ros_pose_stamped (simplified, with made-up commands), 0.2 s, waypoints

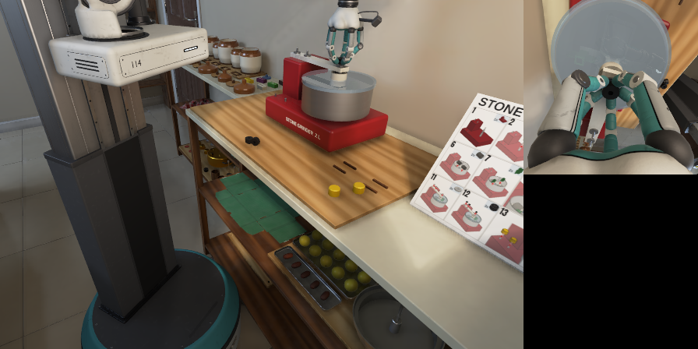R 452 517 1107, 0 0 -100, -92 -39 0, 22, tips 0 -18 146, 17 -6 146, 12 15 146, -11 16 146, -18 -6 146. Base. Camera 755 -560 1347, -41 75 -53, 88 48 0
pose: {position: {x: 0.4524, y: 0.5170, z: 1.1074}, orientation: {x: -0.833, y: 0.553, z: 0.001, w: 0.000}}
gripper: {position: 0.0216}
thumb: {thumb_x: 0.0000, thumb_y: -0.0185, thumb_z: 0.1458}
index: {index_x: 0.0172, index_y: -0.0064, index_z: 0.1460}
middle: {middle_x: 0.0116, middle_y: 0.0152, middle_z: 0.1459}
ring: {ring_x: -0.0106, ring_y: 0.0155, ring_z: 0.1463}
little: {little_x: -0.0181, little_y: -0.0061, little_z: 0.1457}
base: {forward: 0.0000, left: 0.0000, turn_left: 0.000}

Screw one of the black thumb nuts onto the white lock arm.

pose: {position: {x: 0.4528, y: 0.5161, z: 1.1052}, orientation: {x: -0.681, y: 0.732, z: 0.001, w: 0.000}}
gripper: {position: 0.0070}
thumb: {thumb_x: 0.0000, thumb_y: -0.0027, thumb_z: 0.1369}
index: {index_x: -0.0028, index_y: 0.0002, index_z: 0.1340}
middle: {middle_x: -0.0011, middle_y: -0.0016, middle_z: 0.1347}
ring: {ring_x: 0.0037, ring_y: -0.0030, ring_z: 0.1323}
little: {little_x: 0.0027, little_y: -0.0022, little_z: 0.1337}
base: {forward: 0.0000, left: 0.0000, turn_left: -0.001}
